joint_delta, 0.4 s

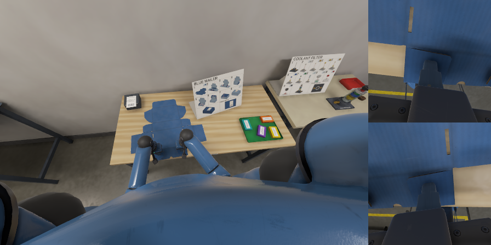R joints -27 -7 102 7 -92 27, 359 -42 23, 0 14 -99, 1 -99 -14, 0. L joints -14 -11 106 8 -93 14, 360 118 24, 0 -14 -99, 0 -99 14, 0. Torso joints 752. Base. Head -10 60. Camera 95 -12 861, 49 -9 -87, -18 -98 0

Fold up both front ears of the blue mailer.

R533489587467406471501 L543496579469413461501 B500500500 E501500
